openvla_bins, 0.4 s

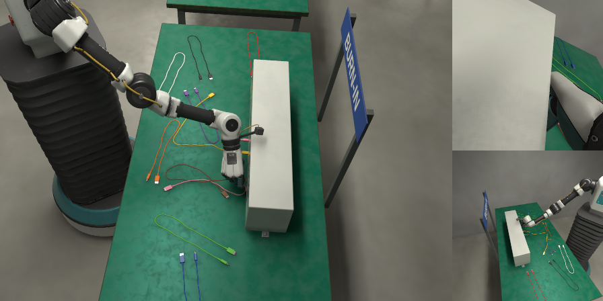R 59 110 1523, 24 61 76, -11 79 -60, 0, tips 16 38 104, 18 59 108, 6 46 62, -10 43 55, -22 42 50. Base. Camera 1344, 3 -57 -82

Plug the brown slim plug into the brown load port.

127 129 128 128 128 128 0 128 128 128 128 128 128 128 128 128 128 128 128 128 128 128 128 128 128
